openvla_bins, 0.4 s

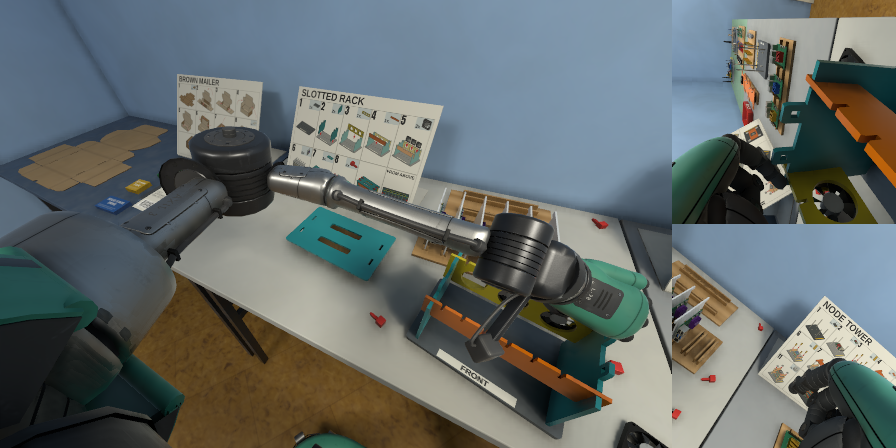R 474 72 113, 7 72 69, 45 -64 62, 72, tips 15 -12 123, 15 106 124, 6 43 75, -10 40 67, -22 39 61. L 339 112 365, 49 14 86, -77 -40 50, 36, tips 17 -13 125, 15 -82 125, 6 -46 63, -10 -43 56, -22 -42 51. Base. Head 28 37. Camera 1289, -6 -72 -69

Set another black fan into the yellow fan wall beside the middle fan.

122 155 157 122 79 122 124 128 142 129 128 112 129 128 128 128 128 128 128 128 128 127 111 83 124 106 111 107 100 126 128 128 128 132 128 128 129 132 128 130 131 129 130 130 128 128 128 128 128
